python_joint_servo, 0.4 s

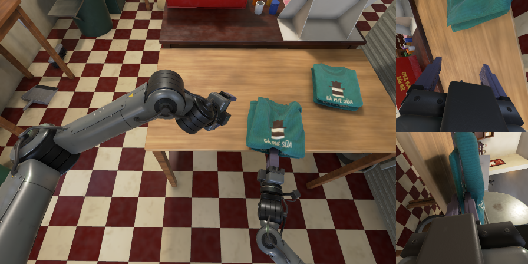R joints -8 29 -41 106 52 -7 -72, 507 -247 823, 99 -14 0, 0 0 100, 13. L joints 69 20 -66 101 -68 -42 23, 573 -48 976, 58 -39 -71, -59 39 -70, 79. Torso joints 357. Base. Head 5 62. Camera 224 6 1471, 47 4 -88, 8 -100 0
right.servo_j([-0.141, 0.510, -0.712, 1.848, 0.911, -0.122, -1.261])
right.gripper.move(0.013)
left.servo_j([1.208, 0.357, -1.146, 1.757, -1.180, -0.739, 0.404])
left.gripper.move(0.079)
torso.move(0.357)
base.move(0.000, 0.000, 0.000)
head.move(0.085, 1.080)

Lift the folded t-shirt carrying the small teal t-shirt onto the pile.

right.servo_j([-0.132, 0.525, -0.709, 1.868, 0.910, -0.139, -1.262])
right.gripper.move(0.007)
left.servo_j([1.210, 0.357, -1.144, 1.755, -1.181, -0.737, 0.403])
base.move(0.000, 0.000, 0.001)
